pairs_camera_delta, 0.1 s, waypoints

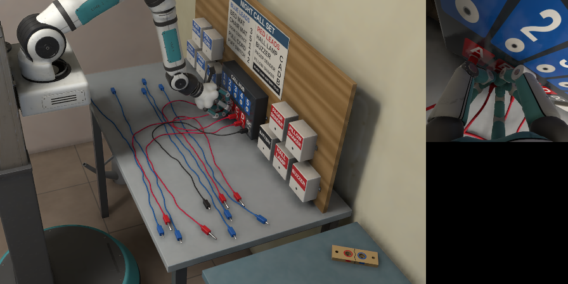R 49 -128 2067, 69 37 62, 14 77 -62, 7, tips 0 -11 139, 4 -2 136, 6 8 139, -2 13 141, -11 -10 141. Base. Camera 1201, 5 -80 -60

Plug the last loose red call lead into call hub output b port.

position x=+3 y=-1 z=+1 rotation rx=+0.2 ry=-0.3 rz=-0.4 grip=-2 thumb thumb_x=+0 thumb_y=+13 thumb_z=-9 index index_x=-17 index_y=+5 index_z=-15 middle middle_x=-15 middle_y=-20 middle_z=-20 ring ring_x=+11 ring_y=-24 ring_z=-21 little little_x=+25 little_y=+16 little_z=-22 | base forward=+0 left=+0 turn_left=+0.0
